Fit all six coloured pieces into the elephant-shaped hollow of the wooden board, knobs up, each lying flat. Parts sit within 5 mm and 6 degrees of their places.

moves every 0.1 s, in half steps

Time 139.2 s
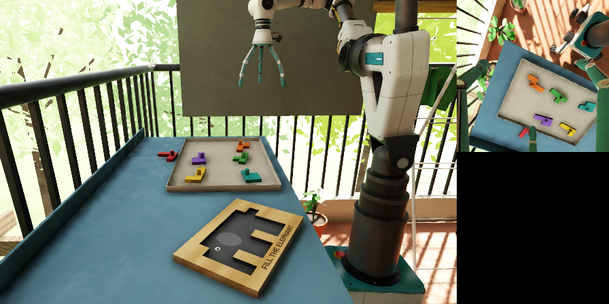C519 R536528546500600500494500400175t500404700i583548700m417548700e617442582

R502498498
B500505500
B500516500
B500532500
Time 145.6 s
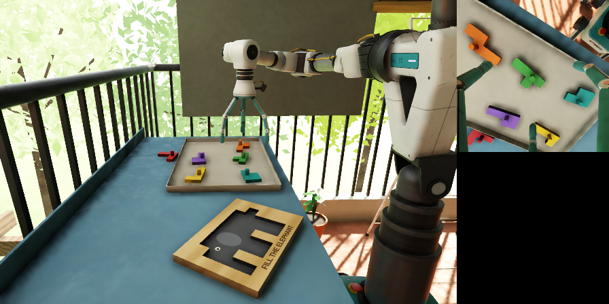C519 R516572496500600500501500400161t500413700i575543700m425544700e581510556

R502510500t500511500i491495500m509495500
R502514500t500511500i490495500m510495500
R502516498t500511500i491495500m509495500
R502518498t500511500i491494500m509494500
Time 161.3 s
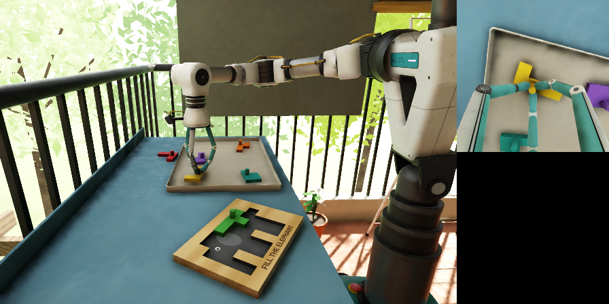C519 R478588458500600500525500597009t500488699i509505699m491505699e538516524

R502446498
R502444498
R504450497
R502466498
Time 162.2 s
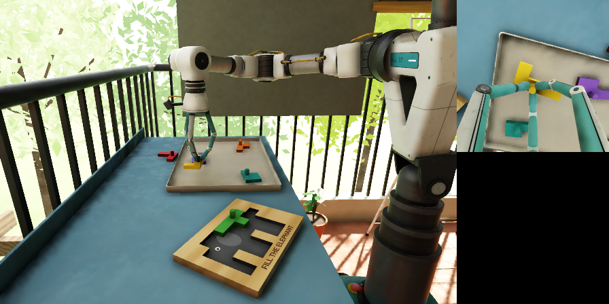C519 R478577458500600500525500597009t500488699i509505699m491505699e538512524

R508492489500508500500m512491495
R515486478500520500500
R528476457500536500500
R538472440502550500500
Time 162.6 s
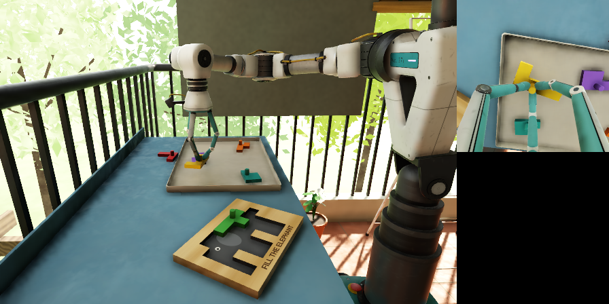C519 R480575454500600500537500593009t500488699i509505699m491505699e537512523

R546470426502562500500e480490473
R550474418502570500500
R552480415500574500500
R554488413500574500500
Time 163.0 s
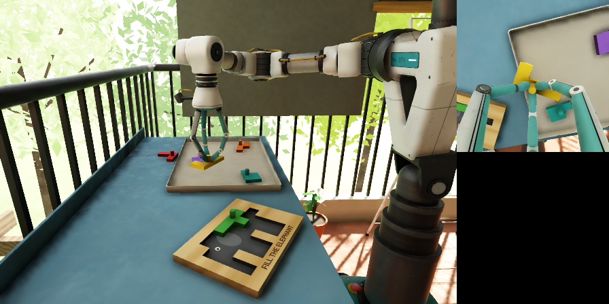C519 R488571441500600500570500571009t500488699i509505699m491505699e533510518

R554492413500574498500
R554496413500576498500
R554496413500576498500
R554498413500576500500
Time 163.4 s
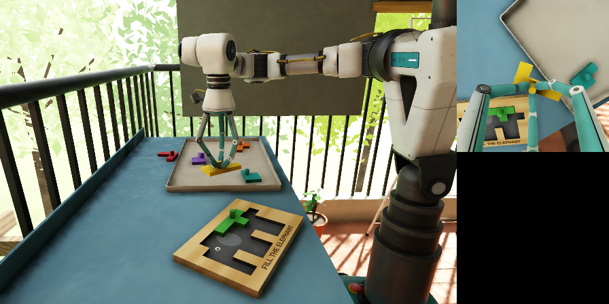C519 R497571427501600500594499535009t500488699i509505699m491505699e528511510

R554498413500576500500
R554498413500576500500
R554498413500576500500i488492495m513492494
R554500415500576500500e476502437
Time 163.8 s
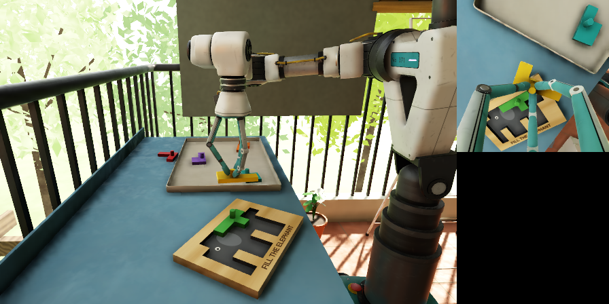C519 R506571413500600500600500492009t500488699i509505699m491505699e524513499

R554504415500576500500e476482437
R554508415500574500500e478480436
R552516417500572500500
R549526422500568500500
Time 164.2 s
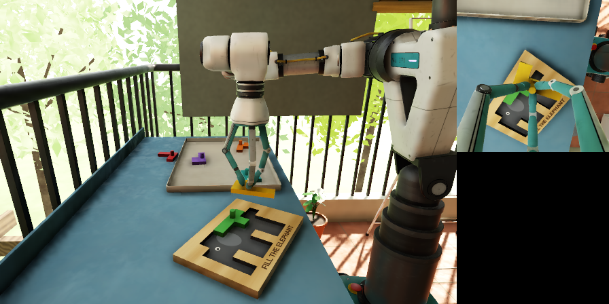C519 R514573399500600500588500452009t500488699i509505699m491505699e520511488

R538540440500552500500
R524550460498536498500
R513548480
R507540493
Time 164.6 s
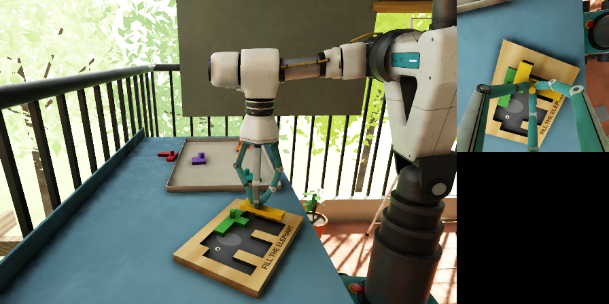C519 R518581392501600500576499435009t500488699i509505699m491505699e519515481

R504522497500502500500
hold
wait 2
R502500498i488492495m512491495
R502502498
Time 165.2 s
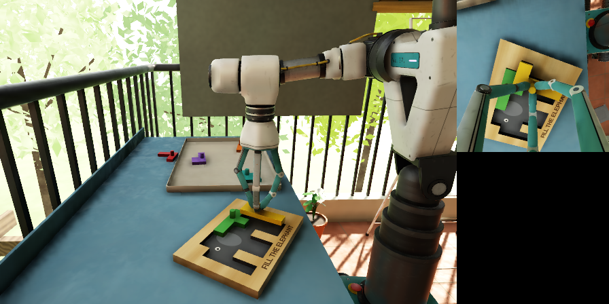C519 R518583392501600500576499435009t500488699i509505699m491505699e520517481

R503506495502498500500
R503510495
R504512497
R502510498
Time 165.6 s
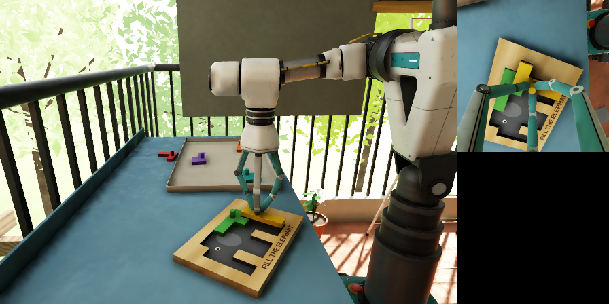C519 R519585392501600501576500435009t500488699i509505699m491505699e520518480

R502508500
R502508500
R504510499
R504510499
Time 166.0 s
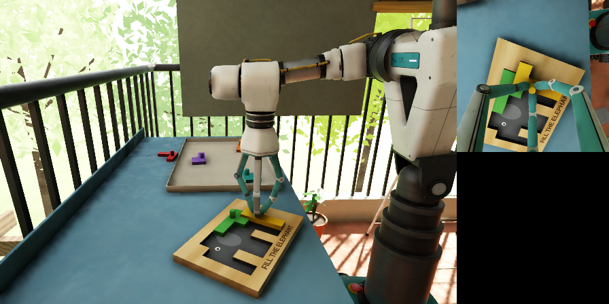C519 R519586392501600501576500435009t500488699i509505699m491505699e520519480

R502510500
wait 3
Rt500507497i491493496m509493496
Rt500502499i497498499m503498499
Rt500499500i500501500m499500500
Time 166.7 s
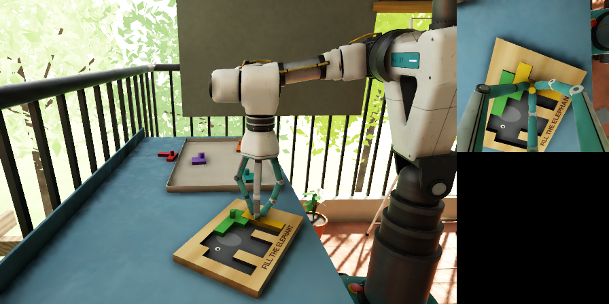C519 R519588392501600501576500435011t500487699i510505699m490505699e520520480

Rt500499500i501501500m499501500
Rt500499500i502501500m498501500
Rt500498500
R502496498t500498500i502501500m498501500
R502480498t500497500i504503500m496503500
R502460502t500497501i504503500m496503500
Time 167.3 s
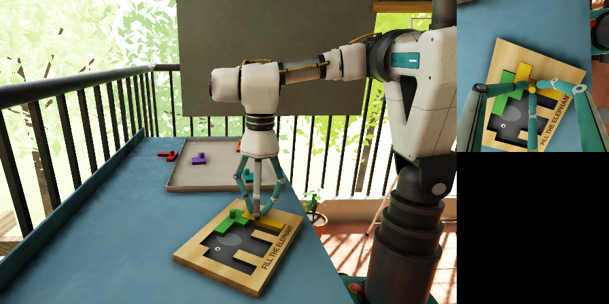C519 R519587392501600501576500435020t500483699i514508699m486508699e520519480

R502438524i503502500
R502426554
R498434597500498500500
R499454630
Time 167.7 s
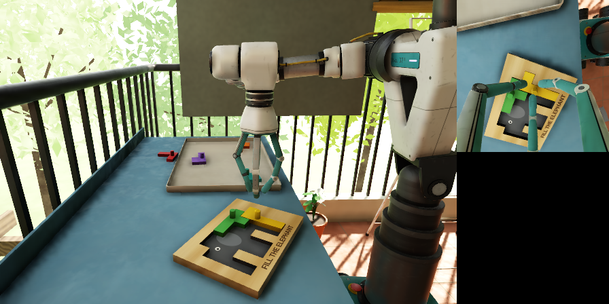C519 R518576403501600500577500436024t500481700i516509699m484509699e520514488

R498476650500498500500
R499490658
R499496658502498500500
R497498658502498500500
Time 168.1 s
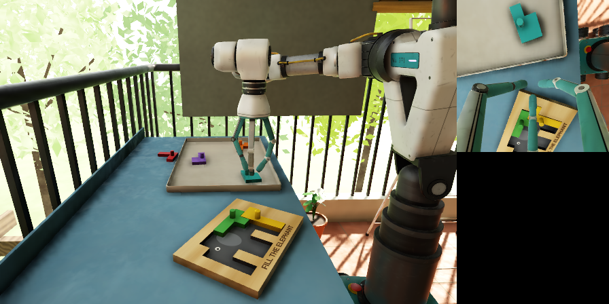C519 R518574429501600500577499437024t500481700i516509699m484509699e530513513

R497498656
R499498658502498500500
R499498658e617484622
R499498658
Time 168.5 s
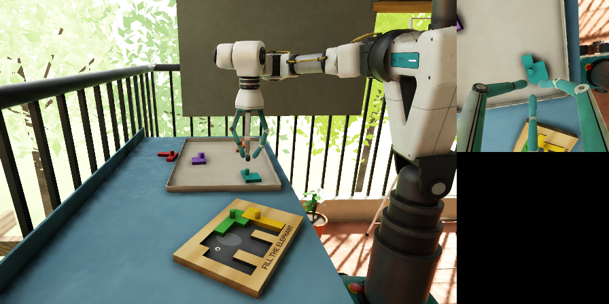C519 R517574456501600500578499437024t500481700i516509699m484509699e547512535

R497498656500498502500
R497498656
R497498658
R497496658502498500500
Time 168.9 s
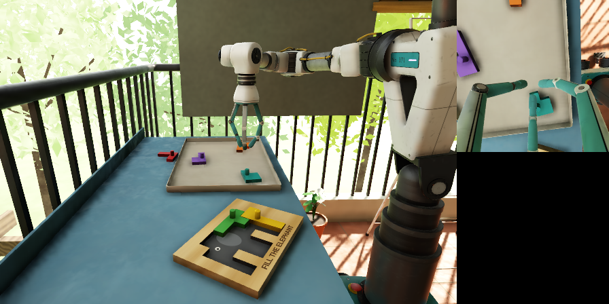C519 R516574482500600499579500438024t500481700i516509699m484509699e569509551

R499496658
R499498658502498500500
R499498658
R497500656
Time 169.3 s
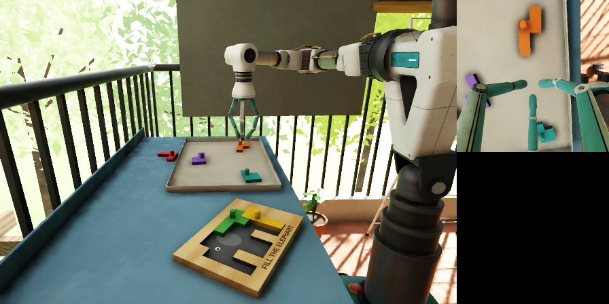C519 R516574509500600500579499439024t500481700i516509699m484509699e587507558

R498508650502498502500
R499518640
R501528613
R500534581
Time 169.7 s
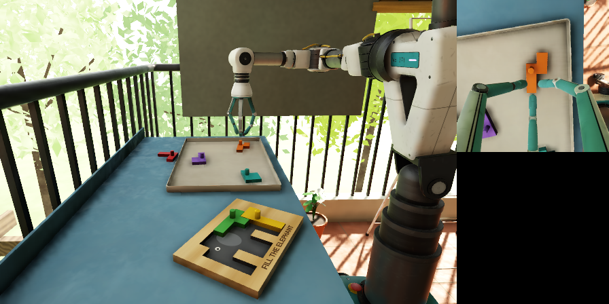C519 R515578532500600500580500440024t500481700i516509699m484509699e599505561

R499534547
R499530522
R501518508500500500500
hold
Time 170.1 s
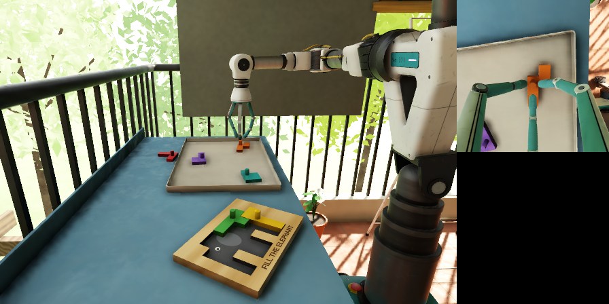C519 R515583537500600500580500440024t500481700i516509699m484509699e601506561

hold
hold
R502506498
R502514498
R502524498
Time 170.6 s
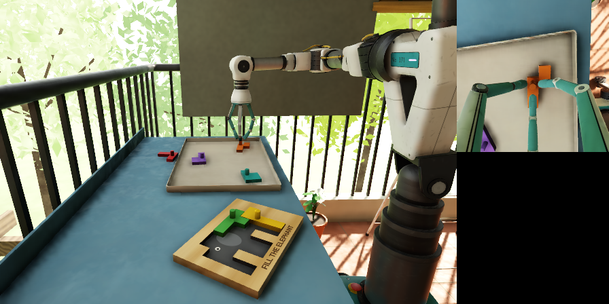C519 R515584537500600500580500440024t500481700i516509699m484509699e601506561

R502528498t500503500i498499500m502499500
R502524498t500505500i496498500m504498500
R502516498t500505500m504498500
R502508498t500505500i496498500m504498500
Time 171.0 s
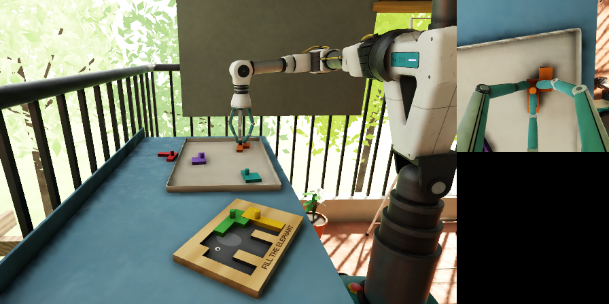C519 R515589537500600500580500440015t500487700i512507699m488507699e601507561

Rt500505500i496498500m504498500
Rt500505500i496498500m504498500
Rt500502499i498499499m502499499
Rt500506497i493496497m507496497
R502496498t500510496i488493495m512493495
R502486498t500511496i486492494m514492494
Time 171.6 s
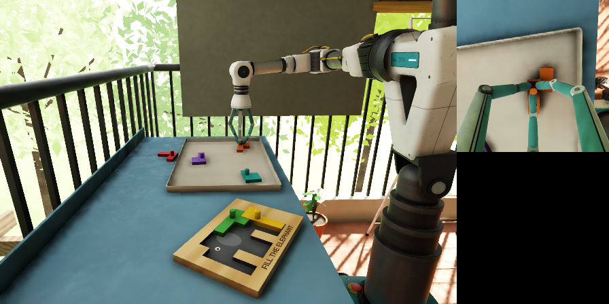C519 R515589537500600500580500440009t500490699i510506699m490506699e600507561

R502474498
R502458498
R502446498t500509497
R502442500
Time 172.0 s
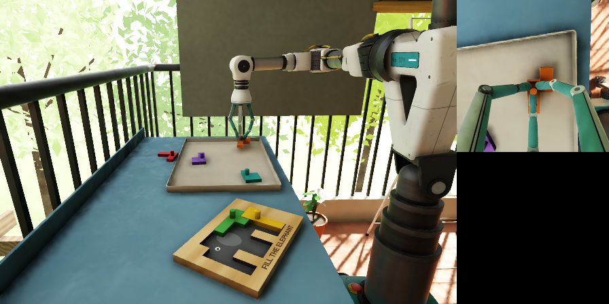C519 R515583537500600500580500440009t500491699i510506699m490506699e601506561

R502448498
R502466498
R502482498
hold
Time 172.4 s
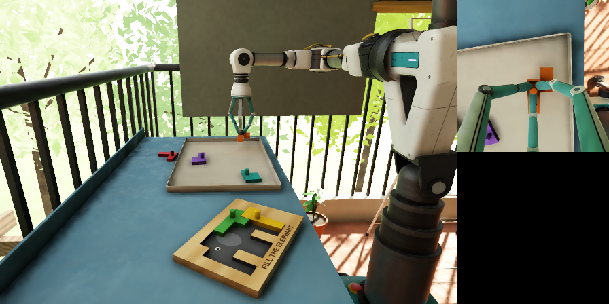C519 R515577537500600500580500440009t500491699i510506699m490506699e601505561

hold
hold
R501488480500492500500
R498480458500482500500
R494468422500464500500e469494496
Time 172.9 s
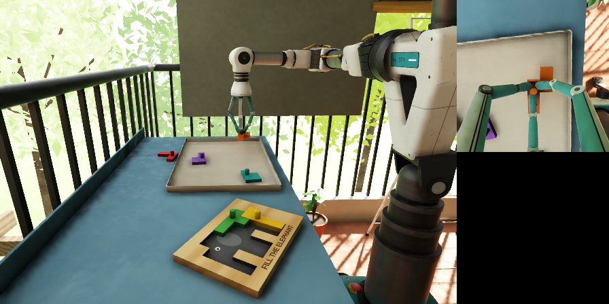C519 R515576533500600500583500444009t500491699i510506699m490506699e600505561

R492464392500450500500e450498491
R488468364500436500500e431502486
R488476348500428500500e416508480
R488488340500424500500
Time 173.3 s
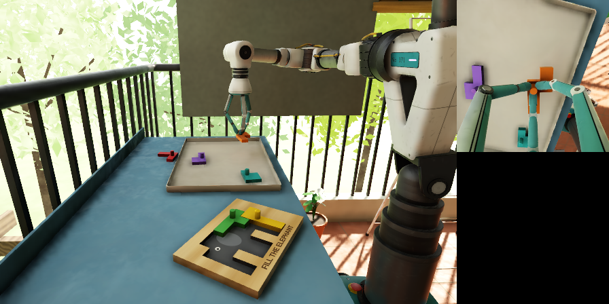C519 R513571511500600500597500478009t500491699i510506699m490506699e590505559

R488494338500424500500
R488496338500424500500
R486496338498424498500
R488496336498424498500
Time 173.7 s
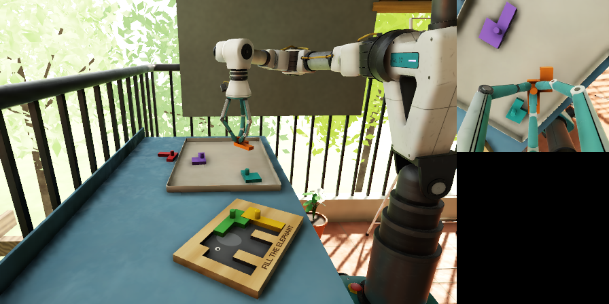C519 R511571488500600500599500516009t500491699i510506699m490506699e571508552

R488498338498424498500e382510427
R488498338498424500500e382506414
R488498338498424500500e387504408
R486496338500424500500
